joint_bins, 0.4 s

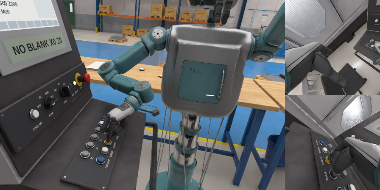R joints 38 47 -57 115 -9 -88 81, 518 -311 17, 36 -26 -90, 80 -41 44, 0, tips 21 44 80, 17 47 124, 6 44 75. L joints 138 8 -84 82 -83 98 -105, 409 -23 431, 0 0 -100, -100 0 0, 96, tips 15 12 123, 21 -106 124, 4 -106 125. Torso joints 419. Camera 1042 -100 422, -91 -18 -38, -23 97 8

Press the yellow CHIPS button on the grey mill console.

126 128 128 124 126 132 130 0 128 128 128 128 128 128 128 128 128 128 127 128 126 128 128 127 255 128 128 128 128 128 128 128 128 128 128
